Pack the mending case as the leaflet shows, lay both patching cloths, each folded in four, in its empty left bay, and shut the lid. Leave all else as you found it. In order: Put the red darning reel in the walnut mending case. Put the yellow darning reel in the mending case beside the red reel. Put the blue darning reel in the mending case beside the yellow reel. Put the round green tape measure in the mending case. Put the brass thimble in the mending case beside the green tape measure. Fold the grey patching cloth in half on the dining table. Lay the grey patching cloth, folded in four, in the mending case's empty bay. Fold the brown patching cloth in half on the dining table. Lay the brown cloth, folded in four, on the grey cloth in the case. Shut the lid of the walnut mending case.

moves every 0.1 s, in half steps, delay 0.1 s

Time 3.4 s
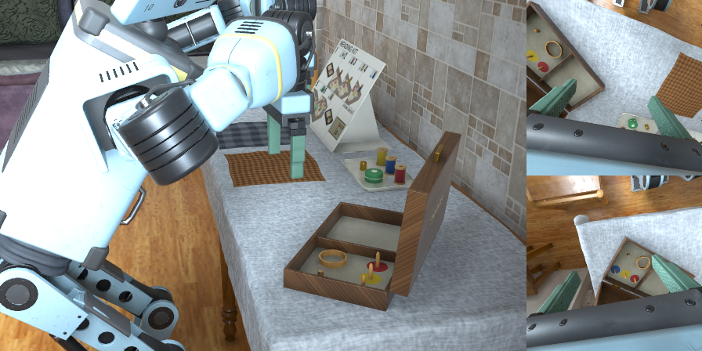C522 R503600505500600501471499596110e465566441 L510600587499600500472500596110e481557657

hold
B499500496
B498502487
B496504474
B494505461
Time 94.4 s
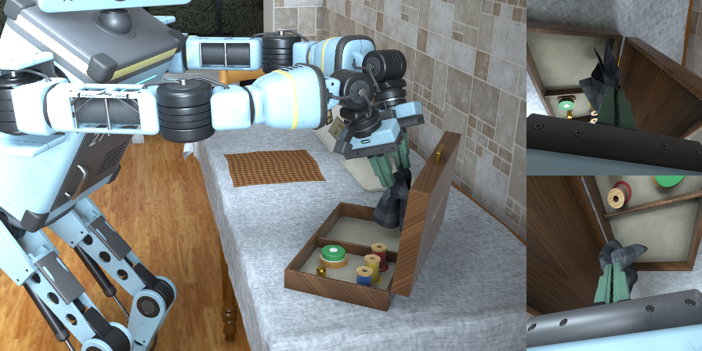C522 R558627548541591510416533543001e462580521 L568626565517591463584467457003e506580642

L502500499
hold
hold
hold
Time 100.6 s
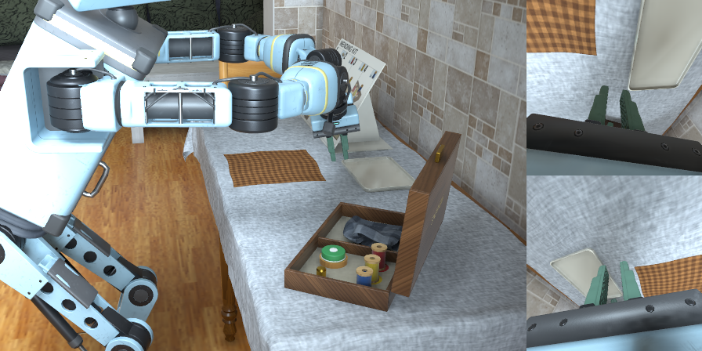C522 R540641629516595526401517499019e491585548 L541641648517595475598483502019e472586710

B499500533
B499500519
hold
hold
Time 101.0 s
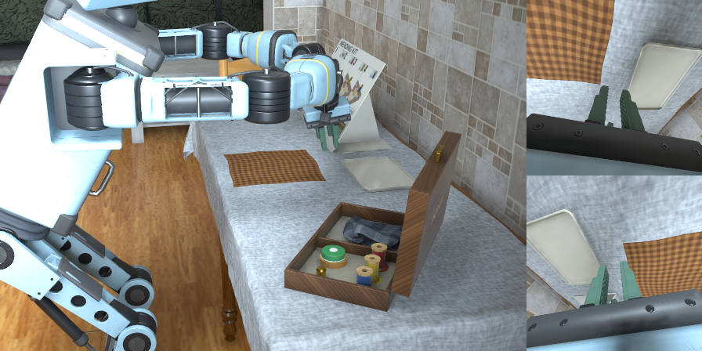C522 R537641645514595527402517488019e496585560 L536641664520595477598483512019e460586718

L500500500
hold
hold
R483502501495500503500 L480502519503500503500
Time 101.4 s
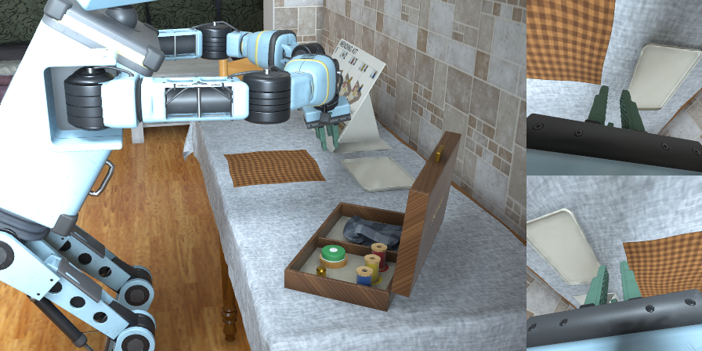C522 R537641645514595527402517488019e496585560 L536641664520595477598483512019e460586718

R463504504491500503503 L457504540507498506500
R448508508488500505500 L440506555510498509500
R440512507485500508505 L431510563511498512504
R437518509485500508500 L429516565511498512500
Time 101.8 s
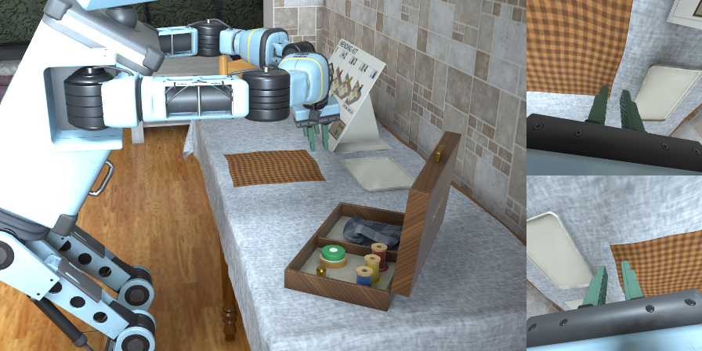C522 R528643646511597520402513487025e496584561 L526642673515597483598487512019e455585725

R437522509485500508505e495498524 L429520565511498512507
R438526507483500508500e494500527 L431524563511498512500
R440528507485500508506e493506529 L431528563511498512507
R444534506487500509500 L432534561511498512500
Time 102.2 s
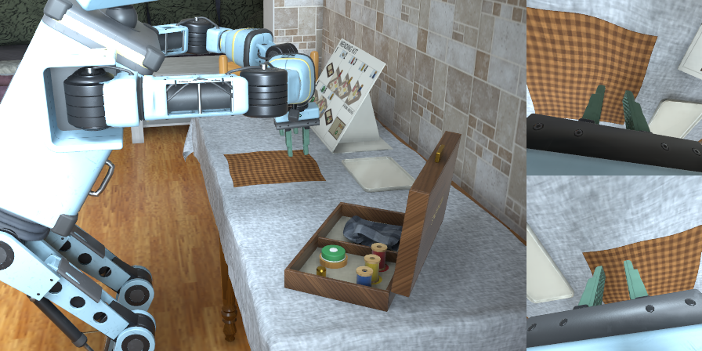C522 R514648647505600509401506486036e495584567 L510647687507599492599494513035e445585735

R453532505488500507504 L440534555512498510504
R465526504491500503500 L452532544510498509500
R479518502495500503500 L466522532507500506500
R489510501 L481512515
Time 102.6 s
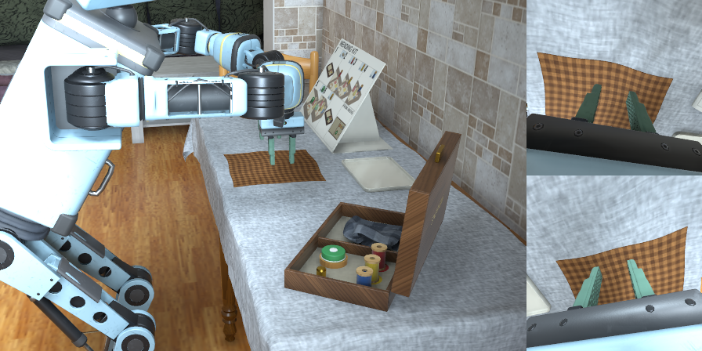C522 R505654648501600501401501486040e494587572 L498654699501600499599499514040e436586742

hold
hold
R500500500
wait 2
R491524503498498499500 L491526502500498500500
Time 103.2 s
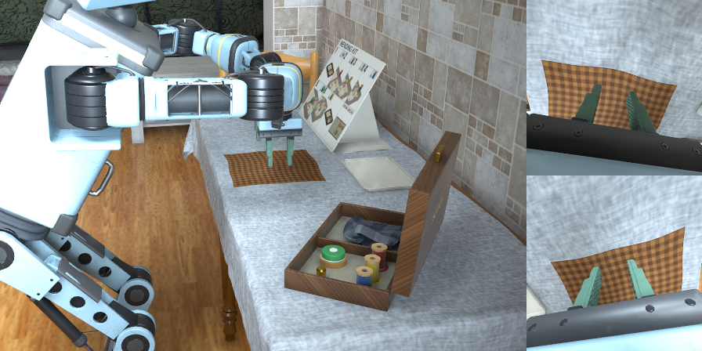C522 R504655648500600500401500486040e493588572 L497655700500600500599500514040e434587743

R484548506 L482550503e493514504
R488554507 L484554504e495512503
R496542501 L495542503e501514498
R498524499 L498526499
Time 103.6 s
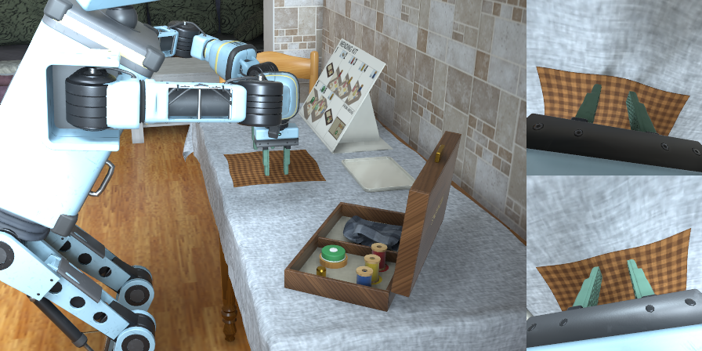C522 R502663649500600499401500485040e493593574 L494663700500600500599500515040e433589744

hold
R500502500
hold
hold
R500500500
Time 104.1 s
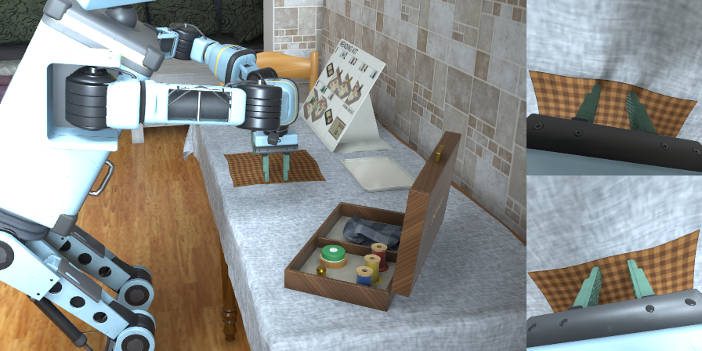C522 R502666649500600500401500485040e492594574 L494666700500600500599500515040e433590743

L500502500
R500504500
L500504500
R500504500
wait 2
R499504502499498502490 L501504498500498500490
R499504502499498502490 L501504496500498500490
R499504502500500500490 L501504498500500500490
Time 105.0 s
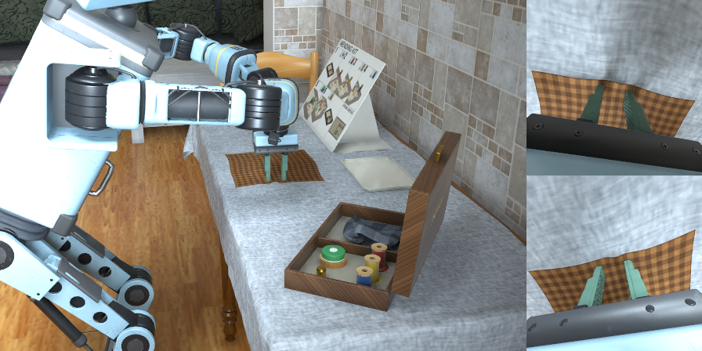C522 R502666649500600500401499484031e492594575 L494666700500600500599500515030e434590743

R499504502500500500490 L500504500500500500490
R500504500500500500490 L500504500500500500490
R502504501500500500490 L502504501500500500490
R502504501500500500490 L502504501500500500491
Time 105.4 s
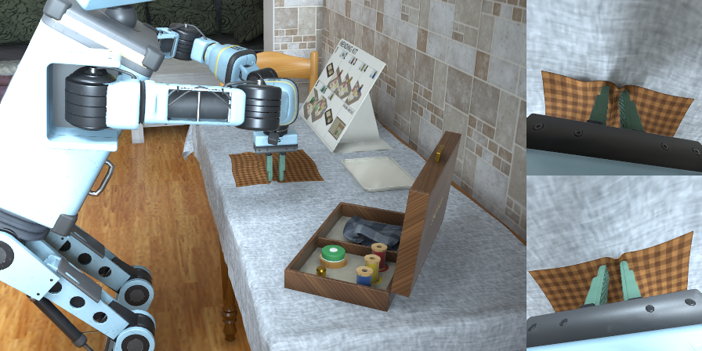C522 R501666650500600500401500484013e492595575 L494666700500600500599500515012e434590743

R500504500500500500494 L502504501500500500494
R501504498500502500494
R501504498500502500495
hold
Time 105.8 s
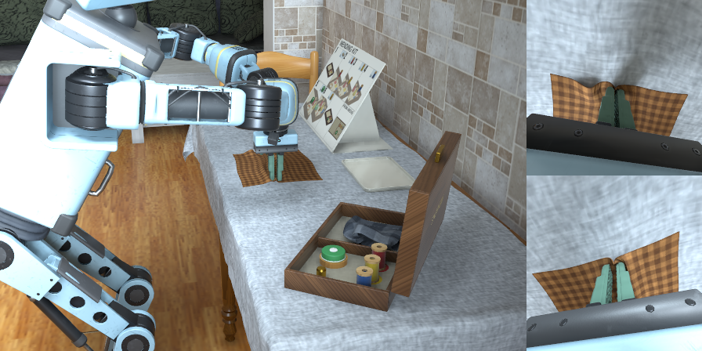C522 R501666650500600500401500485008e492595575 L494666700500600500599500515003e434590743

L499504502
hold
hold
R503504497499500502537
hold
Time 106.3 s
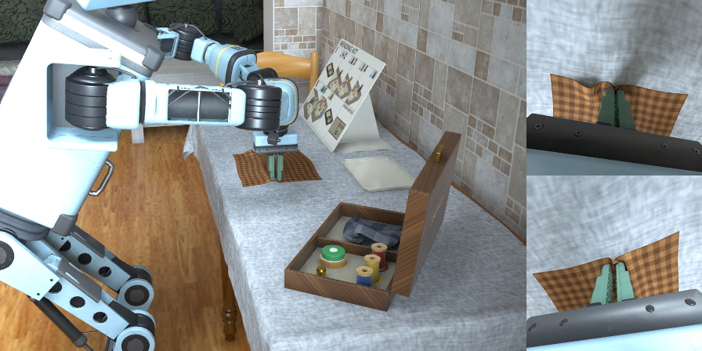C522 R501666650500600500401500485008e492595575 L494666700500600500599500515003e434590743

R501504496
hold
hold
hold
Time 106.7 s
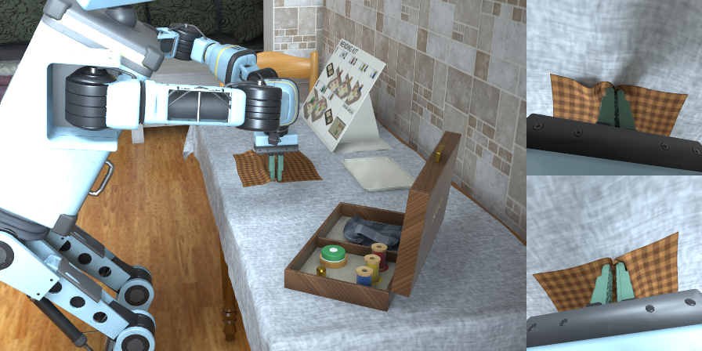C522 R502666650499600500401499485010e492595575 L494666700500600500599500515003e434590743

hold
hold
hold
R502494501500500500497
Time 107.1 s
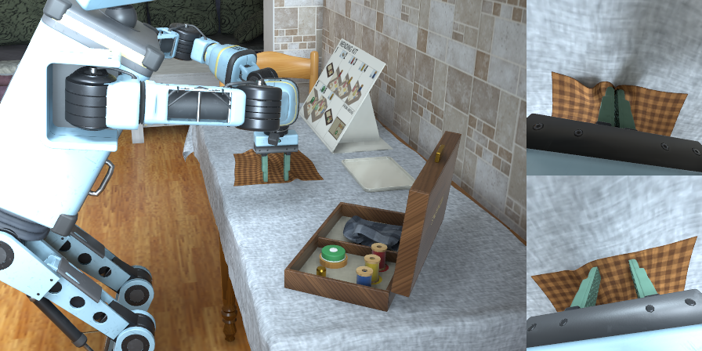C522 R501666649499600500401499485045e492595574 L494666700500600500599500515003e434590743

R499486502500500500490
R494484507500500500490
R489488509
hold
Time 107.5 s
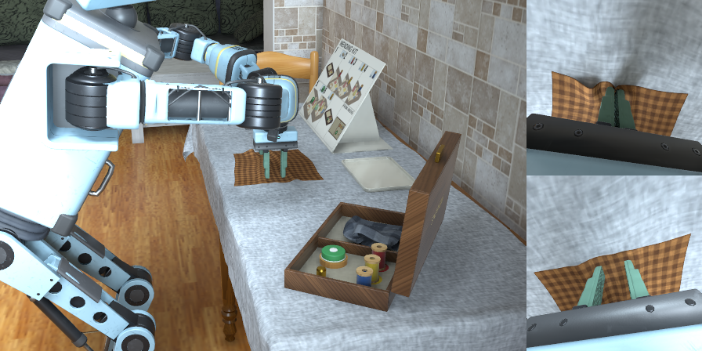C522 R501663650499600500401499485032e492594575 L494666700500600500599500515003e434590743

R498500501
hold
hold
R499512502
R499520502499500498500
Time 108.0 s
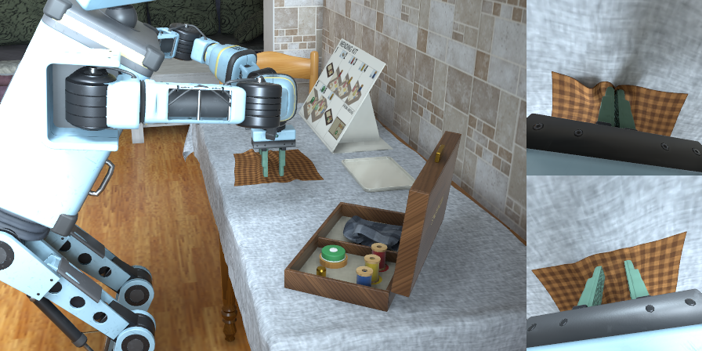C522 R500663651499600500401499485032e492593575 L494666700500600500599500515003e434590743

R499514502
hold
R500502500
hold
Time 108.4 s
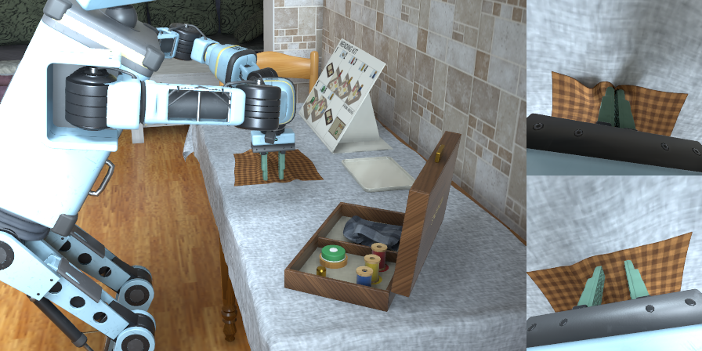C522 R500666651500600499401500485032e492595576 L494666700500600500599500515003e434590743

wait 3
R500504500
R500506500
R500506500
R500508500
hold
hold
R499508502500502500490
